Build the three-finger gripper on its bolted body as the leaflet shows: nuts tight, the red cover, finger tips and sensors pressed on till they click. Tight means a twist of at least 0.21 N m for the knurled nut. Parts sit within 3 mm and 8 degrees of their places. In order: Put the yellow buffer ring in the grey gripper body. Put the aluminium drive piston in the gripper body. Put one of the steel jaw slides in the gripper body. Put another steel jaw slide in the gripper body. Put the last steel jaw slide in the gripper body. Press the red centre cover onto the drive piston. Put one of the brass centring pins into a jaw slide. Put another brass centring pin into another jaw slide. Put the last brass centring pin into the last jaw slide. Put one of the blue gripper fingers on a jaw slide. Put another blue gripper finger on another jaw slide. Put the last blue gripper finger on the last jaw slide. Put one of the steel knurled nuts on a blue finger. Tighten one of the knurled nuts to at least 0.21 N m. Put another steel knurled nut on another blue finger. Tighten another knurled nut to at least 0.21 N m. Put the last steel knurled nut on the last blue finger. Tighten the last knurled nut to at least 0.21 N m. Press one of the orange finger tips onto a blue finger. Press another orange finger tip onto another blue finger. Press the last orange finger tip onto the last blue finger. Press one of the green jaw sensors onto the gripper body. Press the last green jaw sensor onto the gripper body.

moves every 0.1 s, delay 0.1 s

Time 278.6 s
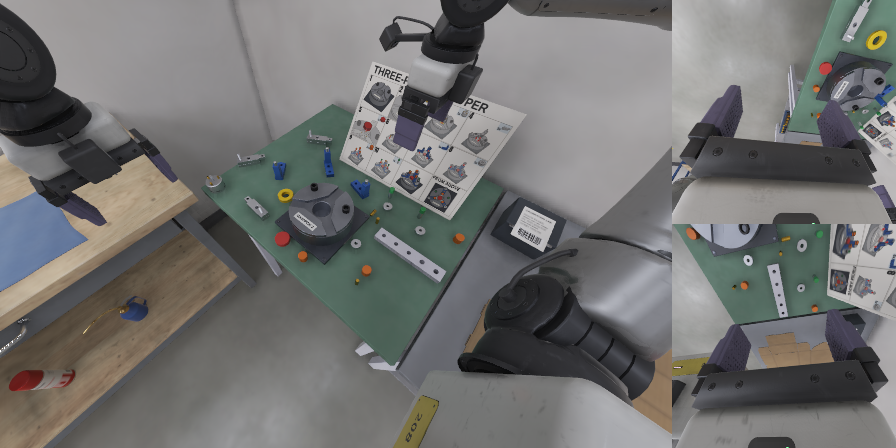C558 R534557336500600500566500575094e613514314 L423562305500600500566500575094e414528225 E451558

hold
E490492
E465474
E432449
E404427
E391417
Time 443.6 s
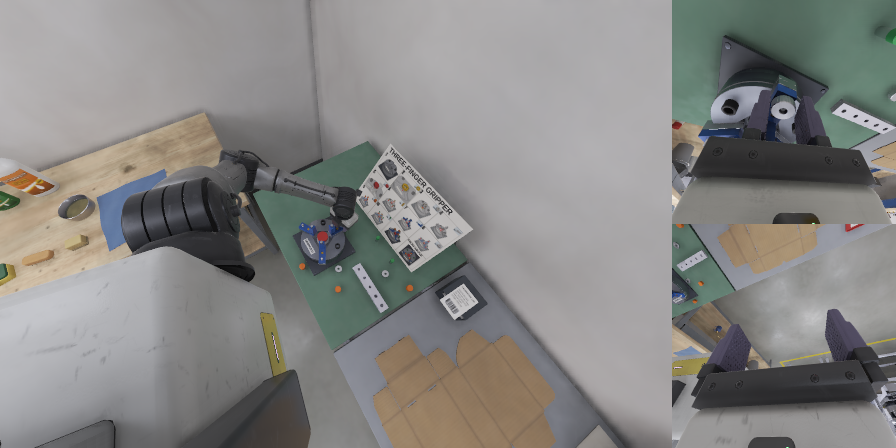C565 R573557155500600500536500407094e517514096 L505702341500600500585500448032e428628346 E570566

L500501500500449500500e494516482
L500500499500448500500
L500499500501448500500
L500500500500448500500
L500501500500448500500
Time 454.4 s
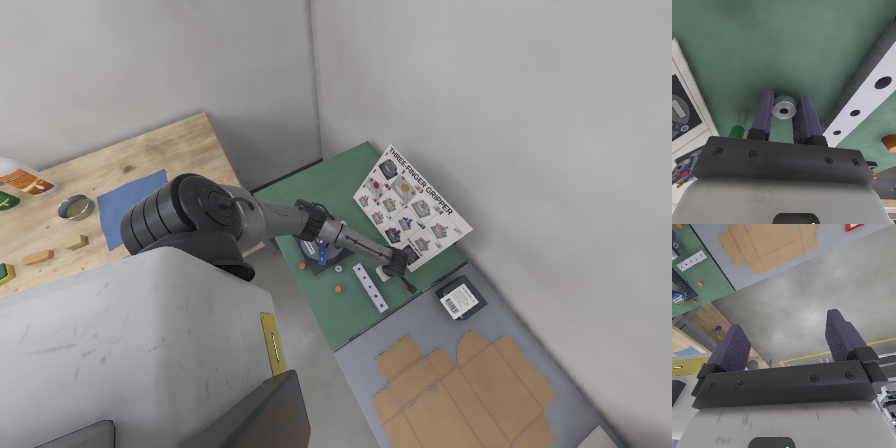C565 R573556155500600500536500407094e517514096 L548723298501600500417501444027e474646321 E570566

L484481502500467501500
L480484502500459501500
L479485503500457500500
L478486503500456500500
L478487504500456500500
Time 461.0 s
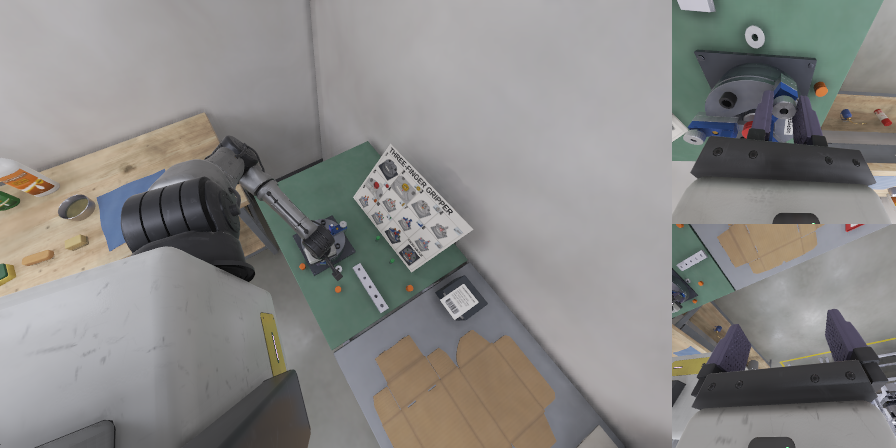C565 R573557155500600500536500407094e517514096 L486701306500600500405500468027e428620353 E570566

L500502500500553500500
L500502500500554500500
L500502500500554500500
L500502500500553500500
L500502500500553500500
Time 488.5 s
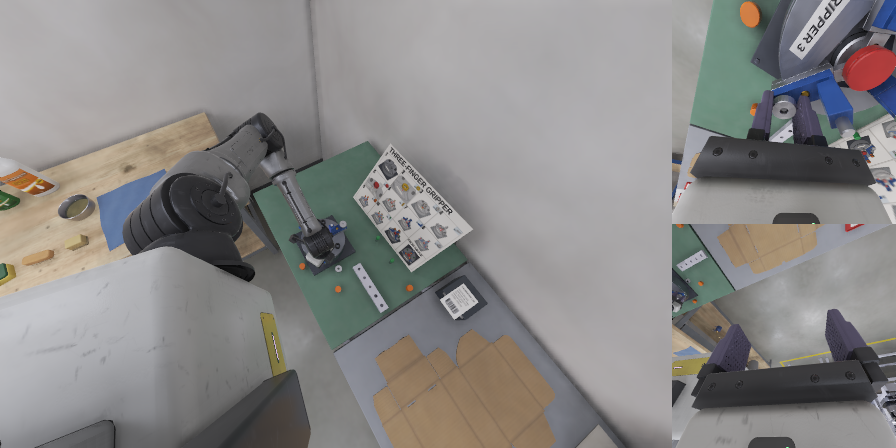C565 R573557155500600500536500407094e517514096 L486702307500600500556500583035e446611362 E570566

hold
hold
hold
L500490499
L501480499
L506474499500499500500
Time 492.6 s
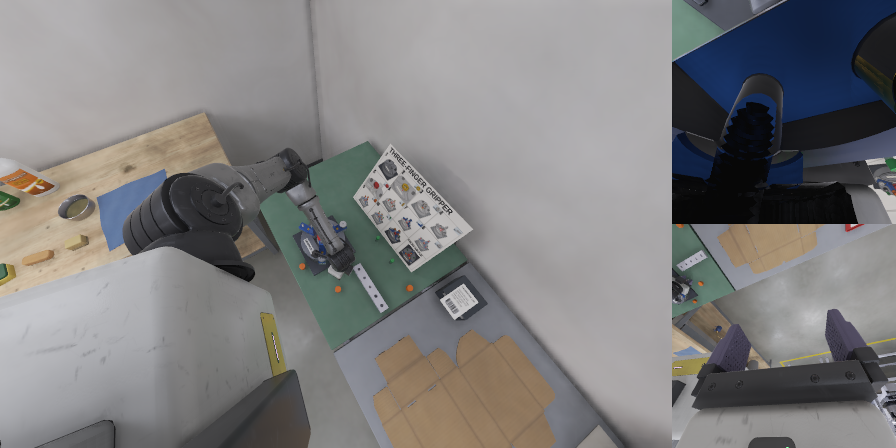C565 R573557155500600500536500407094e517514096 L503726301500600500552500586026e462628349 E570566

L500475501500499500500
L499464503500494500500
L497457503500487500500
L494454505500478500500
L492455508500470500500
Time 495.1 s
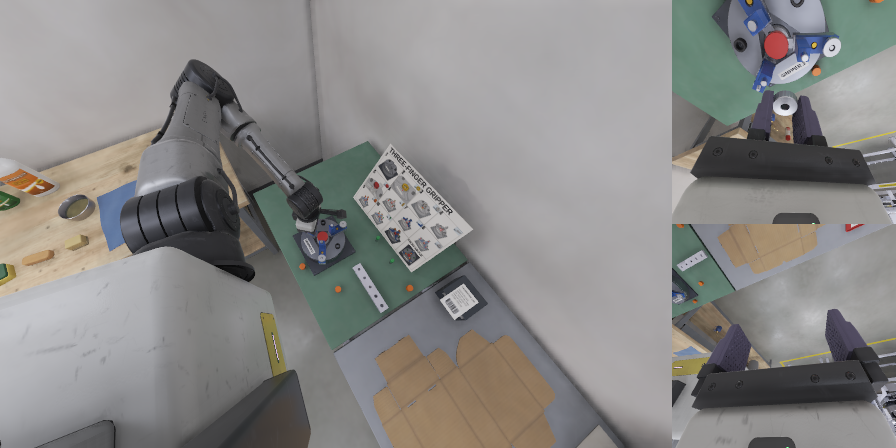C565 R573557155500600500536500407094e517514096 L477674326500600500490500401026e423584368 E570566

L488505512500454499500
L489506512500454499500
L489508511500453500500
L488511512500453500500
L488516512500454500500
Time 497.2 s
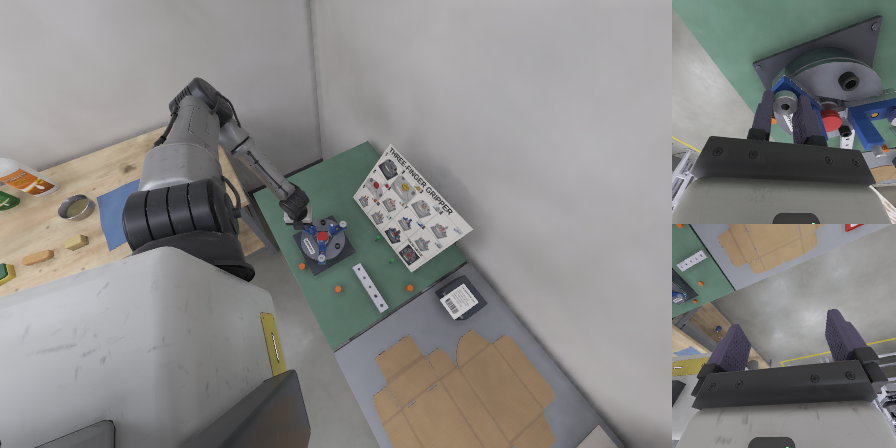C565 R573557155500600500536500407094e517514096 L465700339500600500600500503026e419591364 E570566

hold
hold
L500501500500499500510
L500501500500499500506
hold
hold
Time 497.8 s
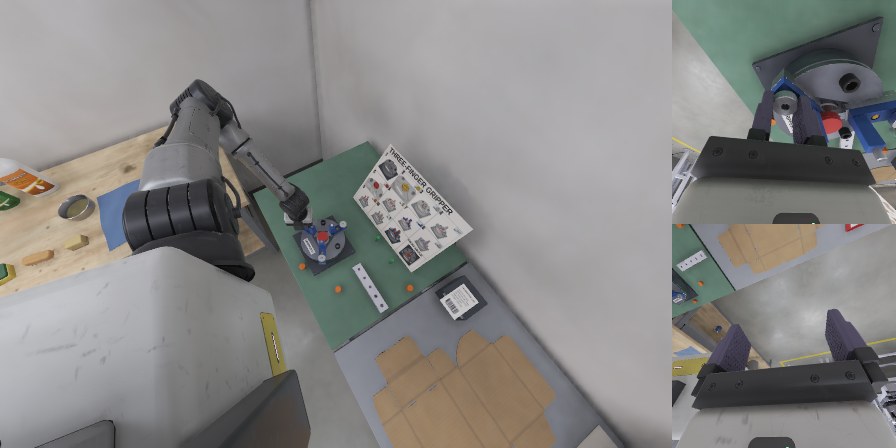C565 R573557155500600500536500407094e517514096 L465701339500600500600500504026e419592364 E570566

hold
hold
L500500501500489500500
L500500502500469500500e501499501
L500499503500456500500
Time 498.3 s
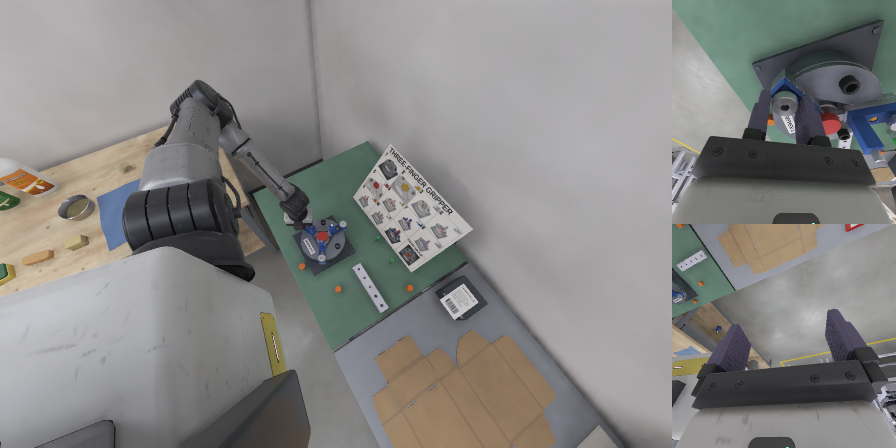C565 R573557155500600500536500407094e517514096 L465701339500600500599500510032e419592364 E570566

L500499504500452500500
L499499503500462500500
L500500501500482500500
hold
hold
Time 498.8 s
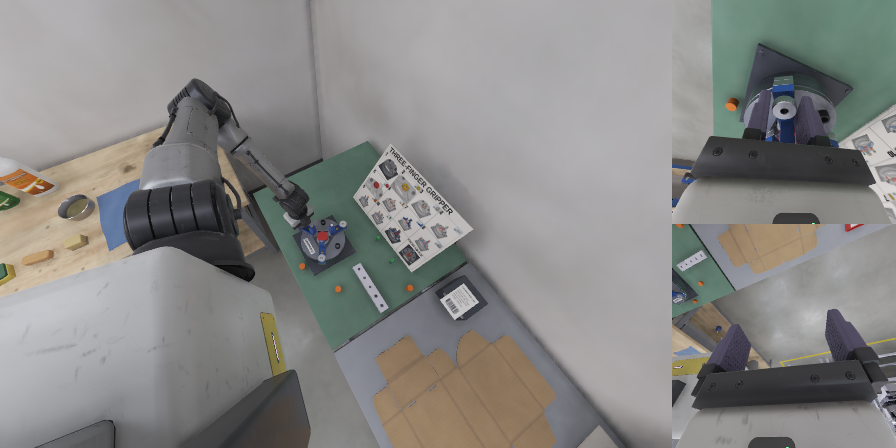C565 R573556155500600500536500407094e517514096 L465700340500600500571500570032e418592364 E570566

hold
L500500500500500500480
hold
hold
hold
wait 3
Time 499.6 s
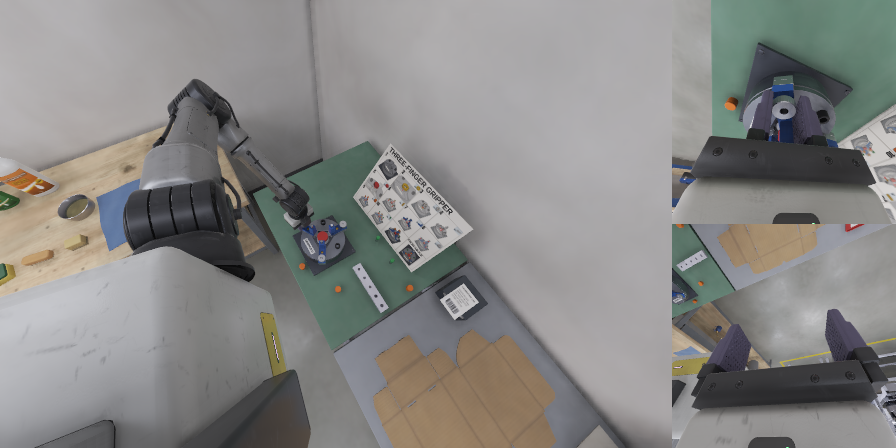C565 R573556155500600500536500407094e517514096 L465701340500600500571500571027e418592364 E570566

hold
L500500500500512500500
L500500500500533500500
L500500500500548500500
L500500500500553500500
L500500500500553500500
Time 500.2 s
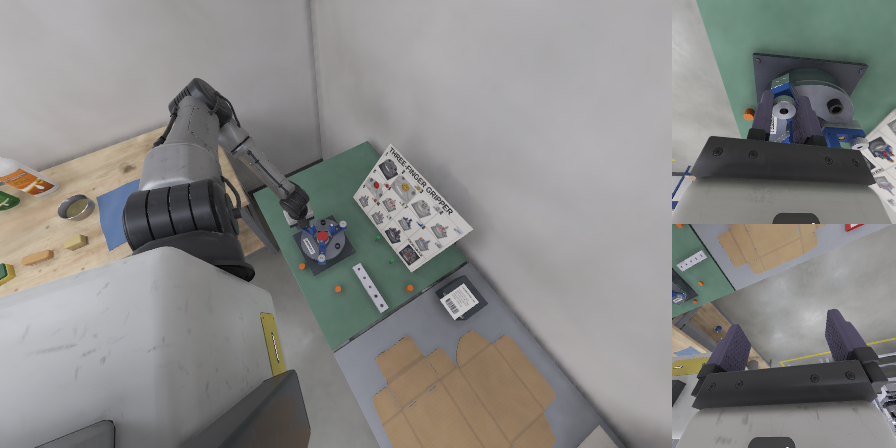C565 R573556155500600500536500407094e517514096 L465701340500600500597500525026e419591365 E570566

L500500500500552500500
L500500500500553500500
L500500500500553500500
L500500500500553500500
L500500500500552500500
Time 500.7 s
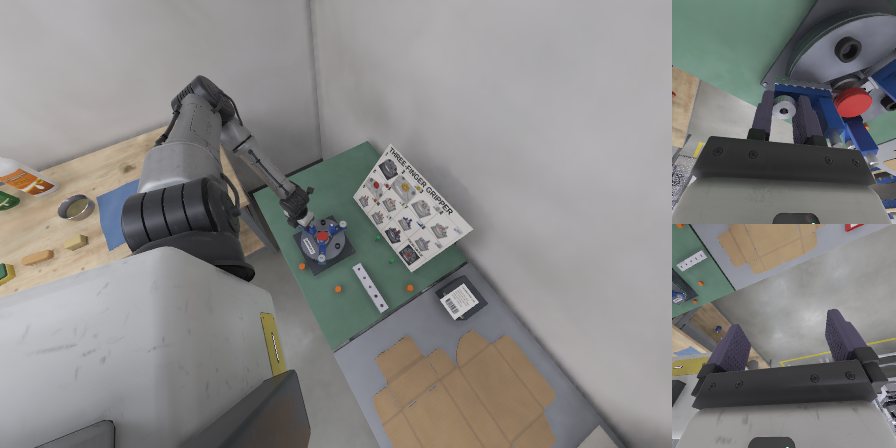C565 R573556155500600500536500407094e517514096 L465701340500600500579500439026e421590365 E570566

L500500500500552500500
L500500500500553500500
L500500500500553500500
L500500500500553501500
L500500500500553501500
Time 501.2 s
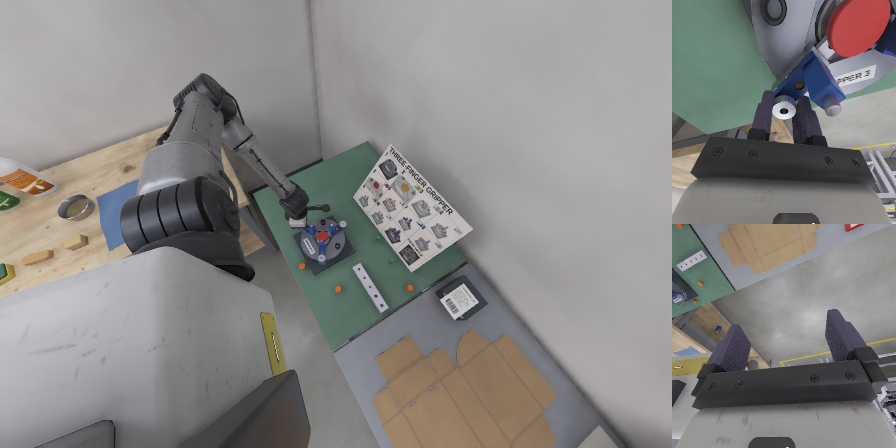C565 R573556155500600500536500407094e517514096 L465701340500600500481500402026e423590366 E570566

L500500500500553500500
L500500500500553500500
L500500500500553500500
L500500500500552500500
L500500500500552501500
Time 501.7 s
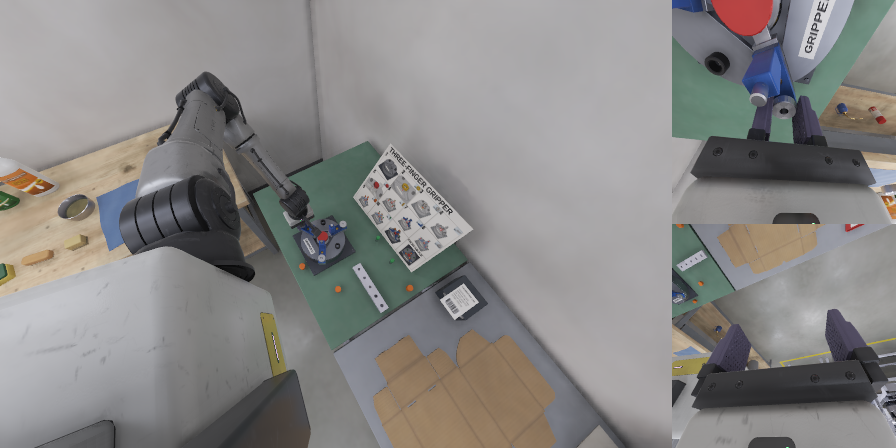C565 R573556155500600500536500407094e517514096 L465701340500600500411500455026e424589367 E570566

L500500500500553501500
L500500500500553500500
L500500500500553500500e507498502
L500500499500553501500
L500500500500553501500
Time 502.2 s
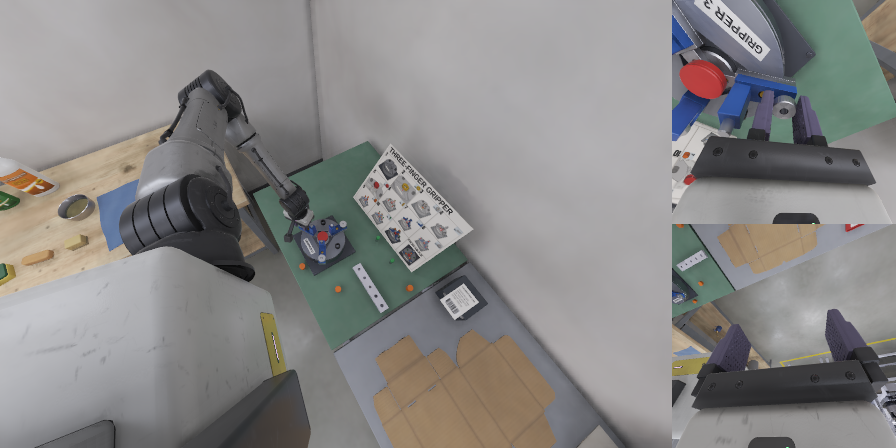C565 R573556155500600500536500407094e517514096 L465701340500600500420500560026e426588368 E570566

L500500499500552501500
L500500500500552501500
L500500500500553500500
L500500500500553500500
L500500500500553501500
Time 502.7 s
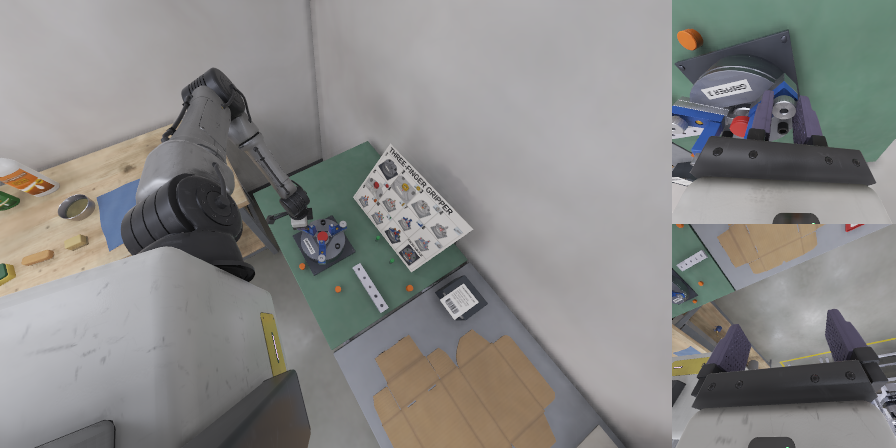C565 R573557155500600500536500407094e517514096 L465701340500600500508500600026e428588368 E570566

L500500500500541501500
L500500500500519500500
hold
hold
L500500500500500500510
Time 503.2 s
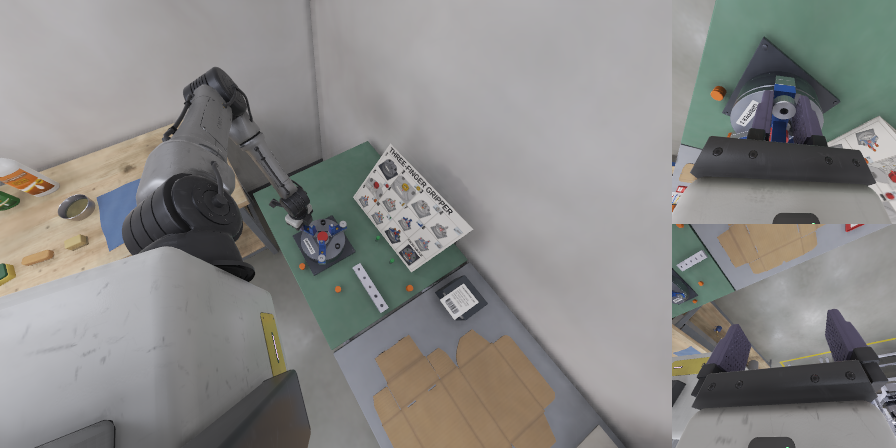C565 R573557155500600500536500407094e517514096 L465701340500600500552500585026e428587368 E570566

L500500500500500500506
hold
hold
L500500500500496500500
L500500500500478500500
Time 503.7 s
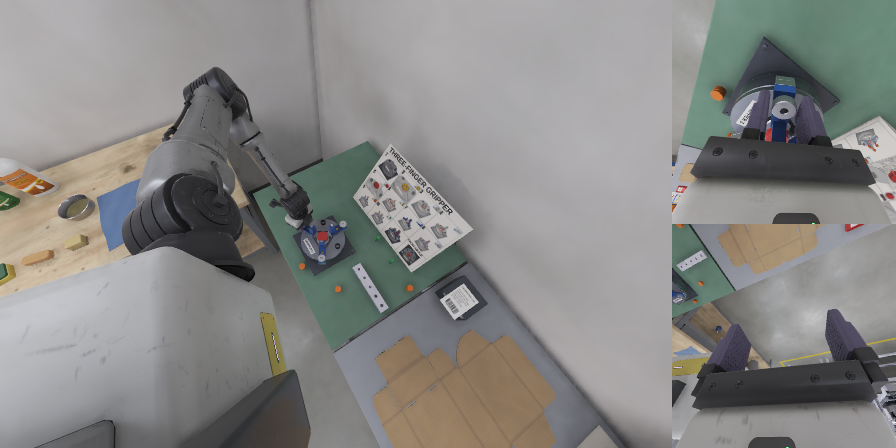C565 R573557155500600500536500407094e517514096 L465701340500600500552500586032e428587368 E570566

L500500500500458500500
L499500500500449500500
L500500500500447500500
L500500500500447500500
L500500500501447500500
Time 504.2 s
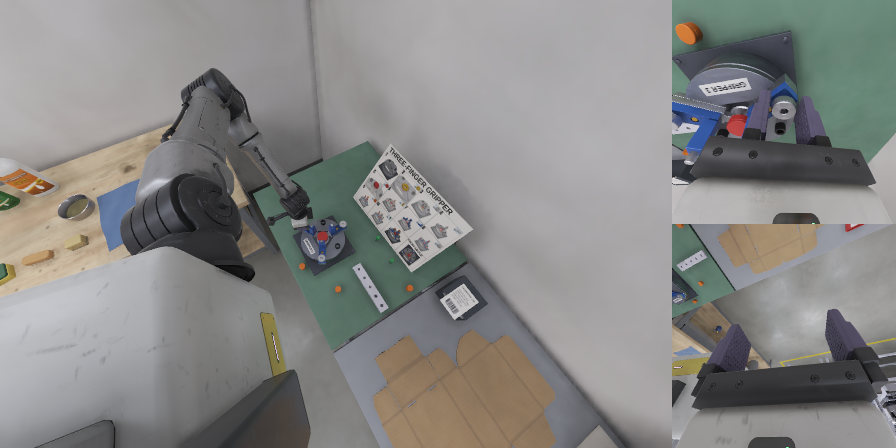C565 R573557155500600500536500407094e517514096 L465701340500600500472500596032e427588368 E570566

L500500500501447500500
L500500499500447500500
L500500500500448500500
L500500500500448500500
L500500500500447500500
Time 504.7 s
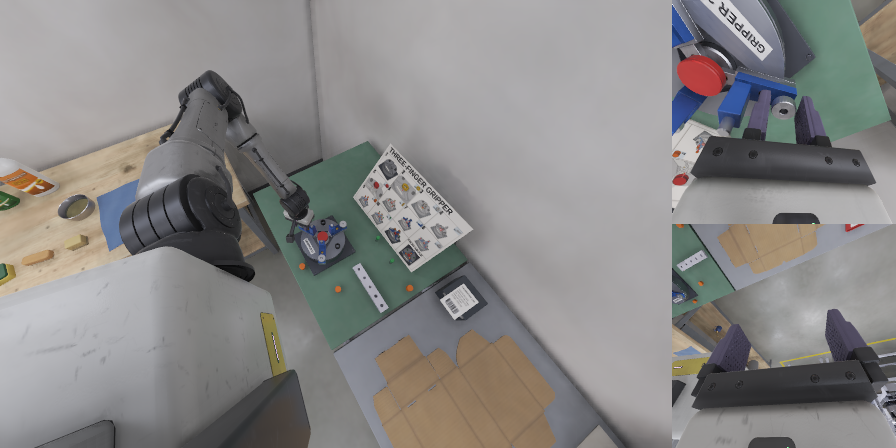C565 R573557155500600500536500407094e517514096 L465701340499600500404499527032e425589367 E570566

L500500500501447500500
L500500500501447500500
L500500500500448499500
L500500500500448500500
L500500500500447500500
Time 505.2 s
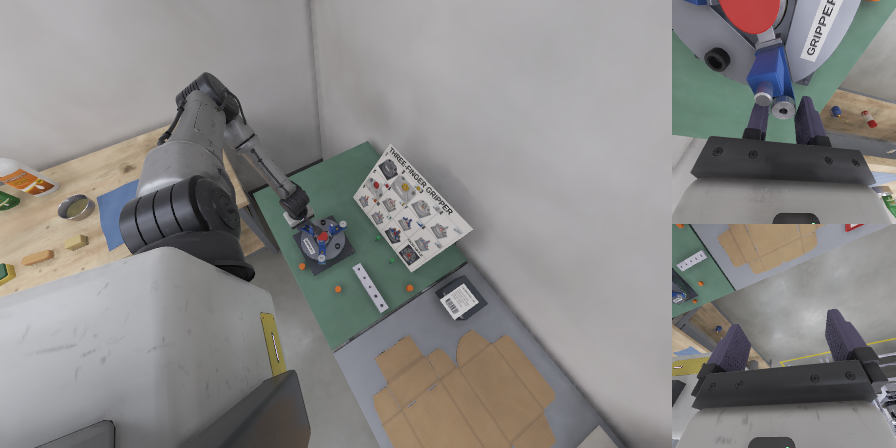C565 R573557155500600500536500407094e517514096 L465701340500600500433500426032e423590366 E570566

L500500500500447500500
L500500500500447500500e500500500
L500500500500447500500
L500500500500448500500
L500500500500447500500
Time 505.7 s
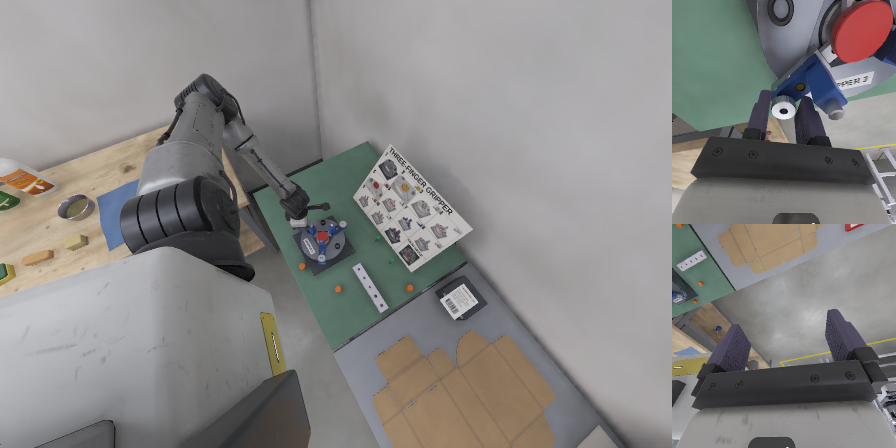C565 R573557155500600500536500407094e517514096 L465701340500600500527500404032e422590366 E570566

L500500500501447500500
L500500500500447500500
L500500500500447500500
L500500500500448500500
L500500500500448500500
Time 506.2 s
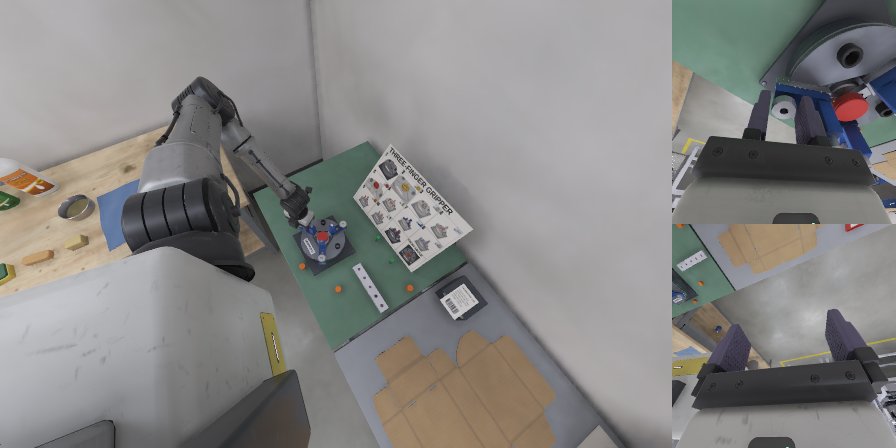C565 R573557155500600500536500407094e517514096 L465701340499600500596501472032e420591365 E570566

L500500500501447500500
L500500500501447500500
L500500499500447499500
L500500500500451499500e500500500
L500500500500470500500
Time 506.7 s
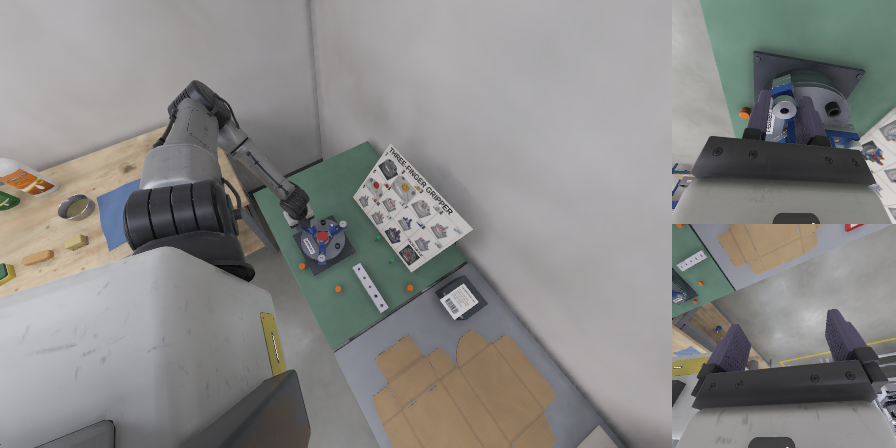C565 R573557155500600500536500407094e517514096 L465701340500600500582500558032e418592364 E570566

L501499501500490500500
hold
hold
L500500500500500500480
hold
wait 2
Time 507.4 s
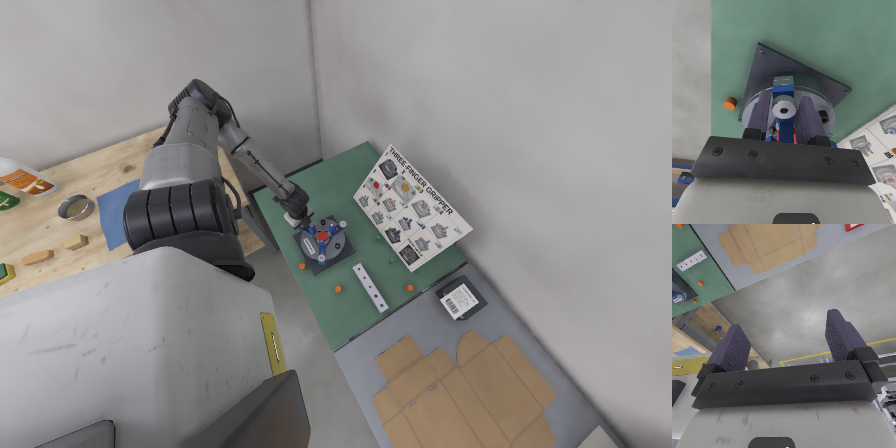C565 R573556155500600500536500407094e517514096 L465701340500600500570500571032e418592364 E570566

hold
hold
L500500500500504500500
L500500500500523500500
L500500500500542500500
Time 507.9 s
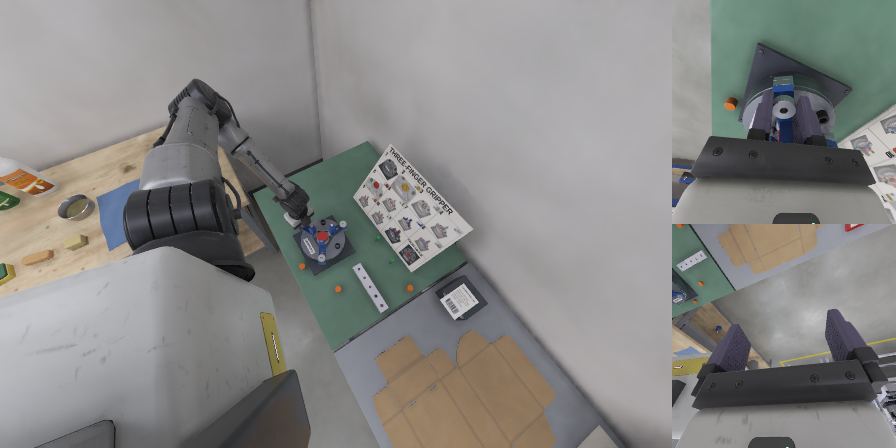C565 R573556155500600500536500407094e517514096 L465701340500600500572500570026e418592364 E570566

L500501500500551500500
L500501500500553500500
L500500500500553500500
L500500500500552500500
L500500500500552500500
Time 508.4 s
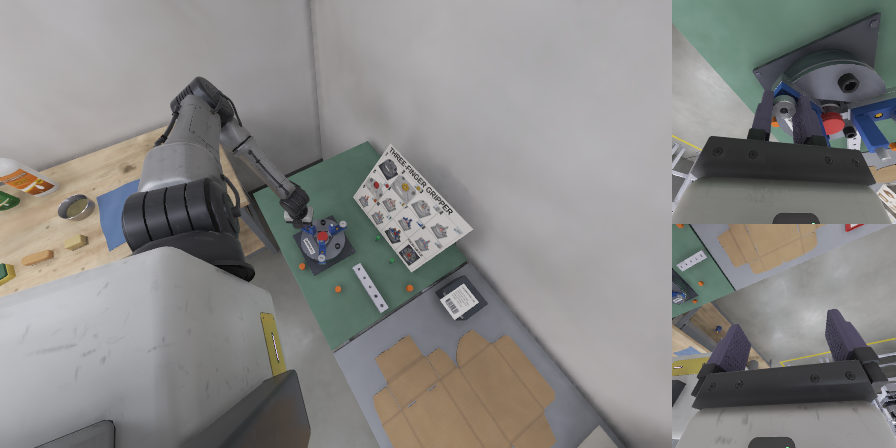C565 R573556155500600500536500407094e517514096 L465701340500600500599500485026e420591365 E570566

L500500500500553500500
L500500500500553500500
L500500500500553500500
L500501500500553500500
L500501500500553500500
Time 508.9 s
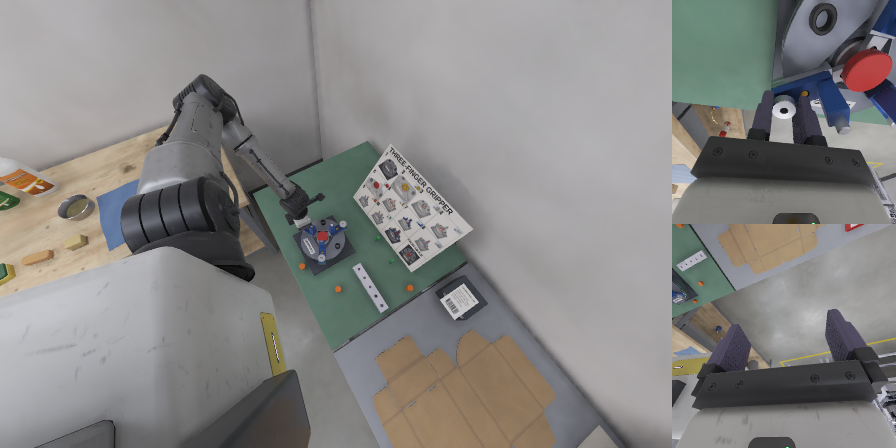C565 R573556155500600500536500407094e517514096 L465701340500600500531500405026e422590366 E570566

L500501499500552500500
L500501499500552500500
L500500499500553501500
L500500499500553501500
L500500500500553500500
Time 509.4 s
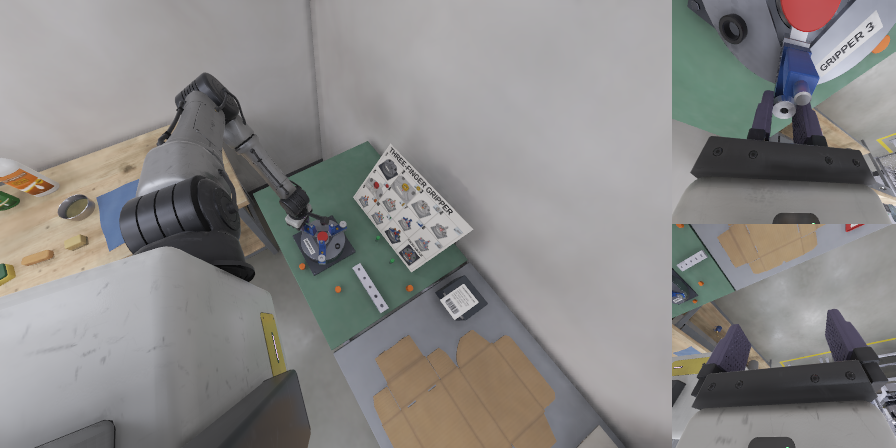C565 R573556155500600500536500407094e517514096 L465701340500600500436500423026e424589367 E570566

L500500500500553500500
L500500500500553500500
L500500500499553500500
L500501500500552501500
L500501500500552501500
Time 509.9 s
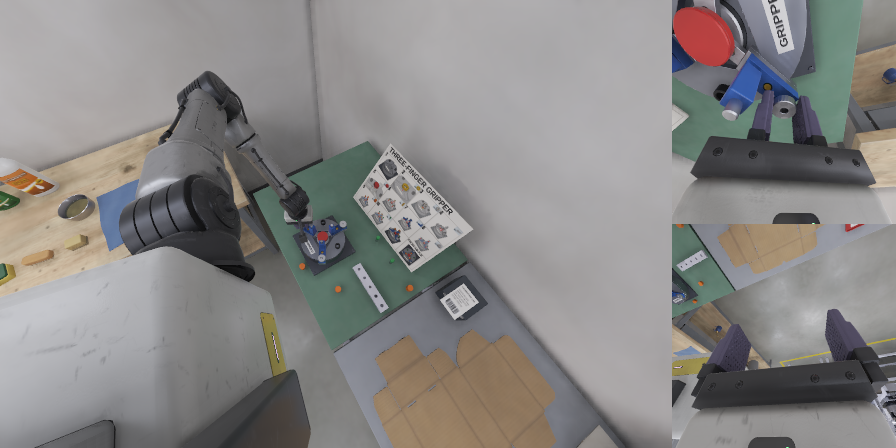C565 R573556155500600500536500407094e517514096 L465701340500600500400500503026e425589367 E570566

L500500500500553500500
L500501500500553500500
L500500500500553500500
L500500500500553500500e506498502
L500500500500553500500
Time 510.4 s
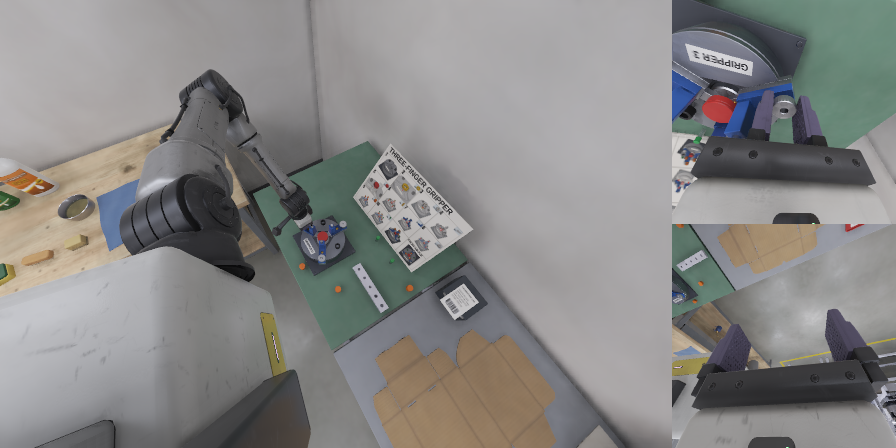C565 R573556155500600500536500407094e517514096 L465701340500600500458500591026e427588368 E570566

L500500500500553500500
L500500500500552501500
L500500500500549501500
L500500500500531500500
hold
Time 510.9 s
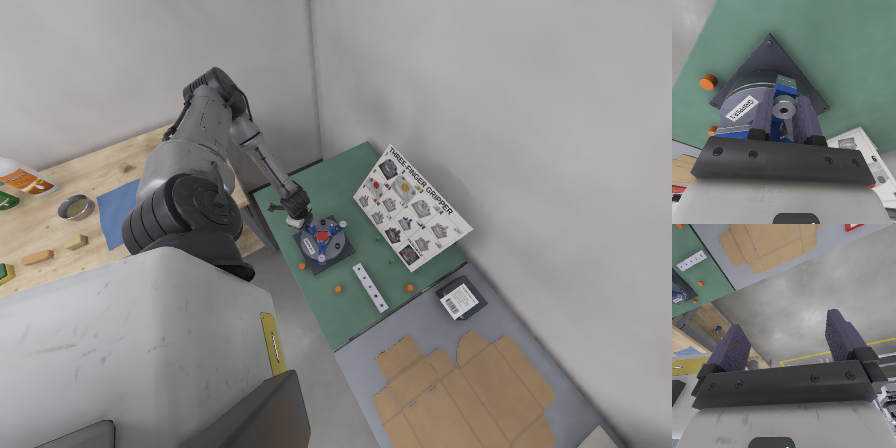C565 R573556155500600500536500407094e517514096 L465701340500600500548500587026e428587368 E570566

hold
L500500500500500500500
L500500500500500500510
L500500500500500500506
hold
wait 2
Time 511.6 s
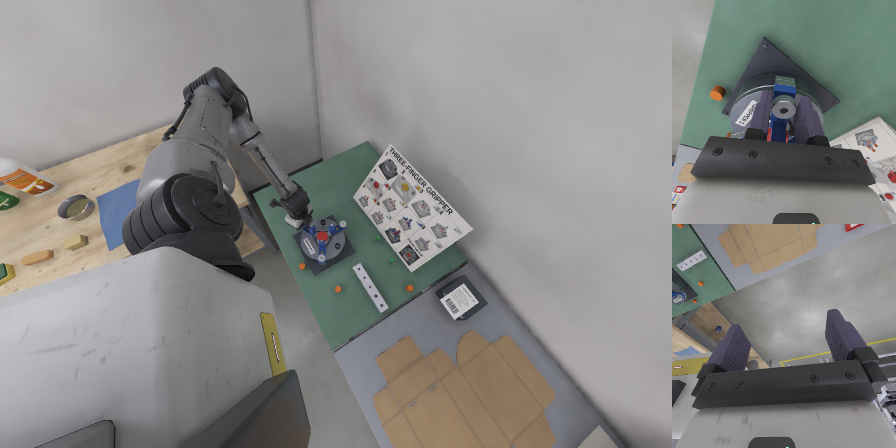C565 R573556155500600500536500407094e517514096 L465701340500600500552500586036e428587368 E570566

hold
L500500500500496500500
L500500500500478500500
L500500500500458500500
L499500500500449500500
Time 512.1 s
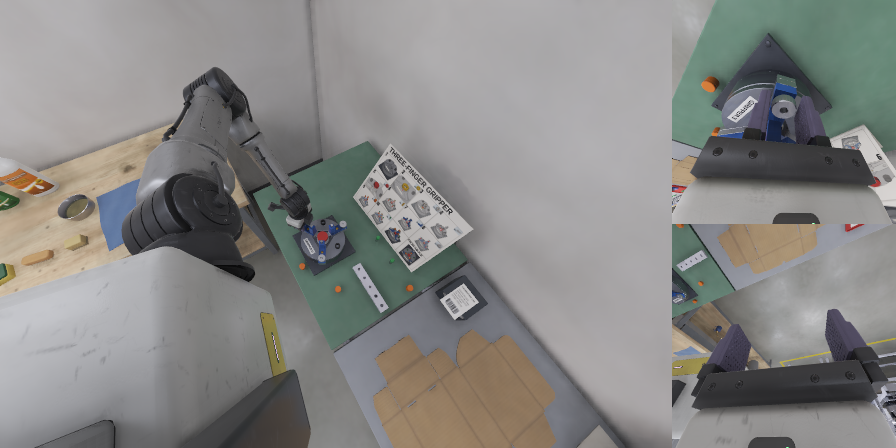C565 R573556155500600500536500407094e517514096 L465701340500600500521500598032e428588368 E570566

L499500500500447500500
L500500500500447500500
L500500500500447500500
L500500499501447500500
L500500500501448500500
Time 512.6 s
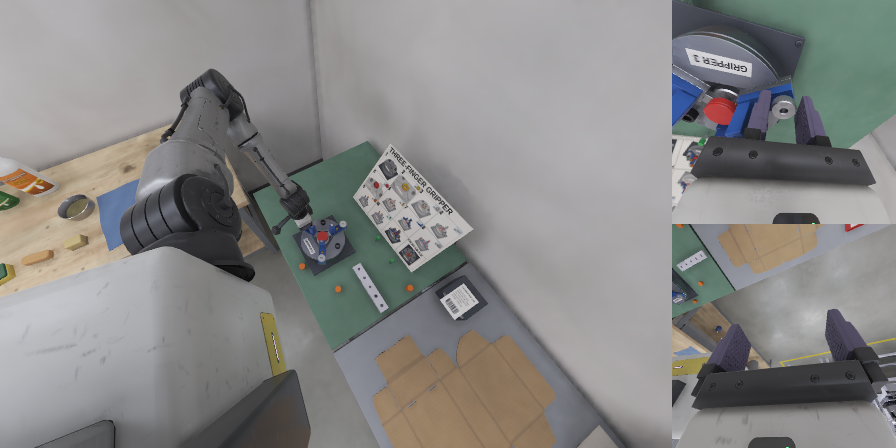C565 R573556155500600500536500407094e517514096 L465701340499600500428499570032e426588368 E570566

L501500500500448500500
L500500500500447500500
L500500500500447500500
L500501500500447500500
L500500500501448500500
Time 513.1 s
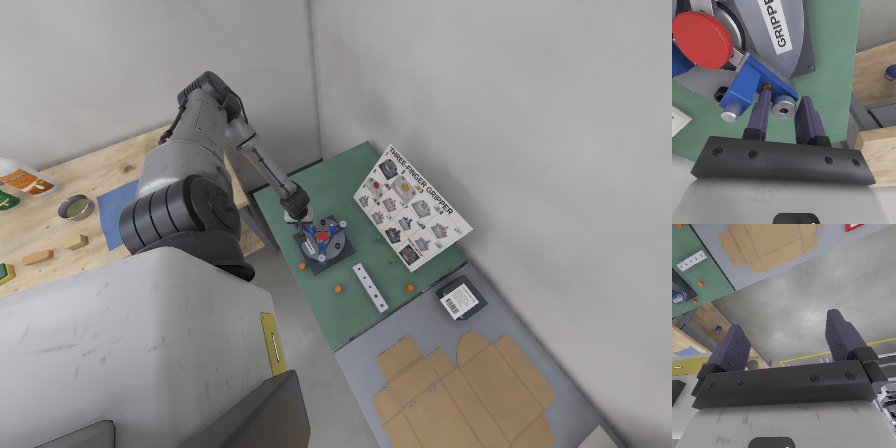C565 R573556155500600500536500407094e517514096 L465701340500600500403499476032e424589367 E570566

L500500499501448500500
L500500500500447499500
L500500500500447499500
L500500500500447500500
L500500500500447500500e500500500
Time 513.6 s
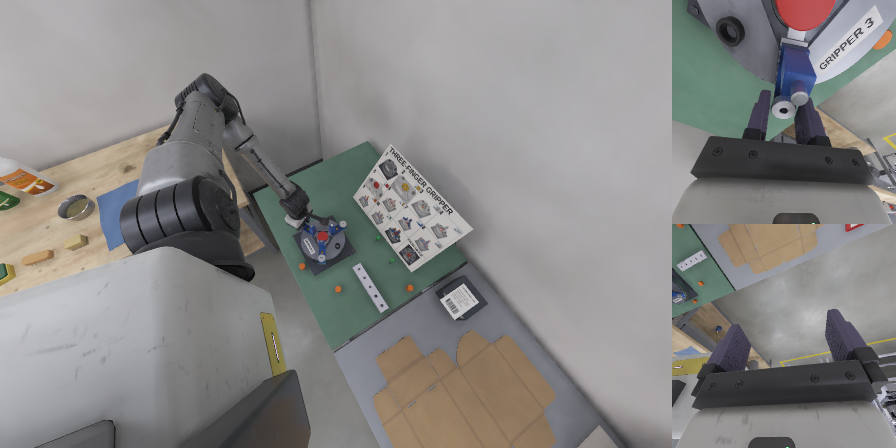C565 R573556155500600500536500407094e517514096 L465701340500600500468500405032e423590366 E570566

L500500500500448500500
L500500501500448500500
L500500500500447500500
L500500500500447500500
L500500500500447500500
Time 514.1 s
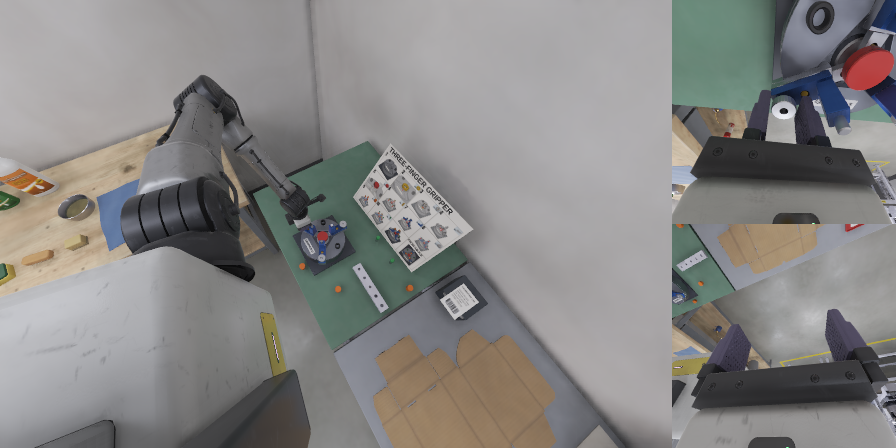C565 R573556155500600500536500407094e517514096 L465701340500600500555500416032e422590366 E570566

L499500500500447500500
L500500500500447500500
L500500500500448500500
L500500500500448500500
L500500500501447500500
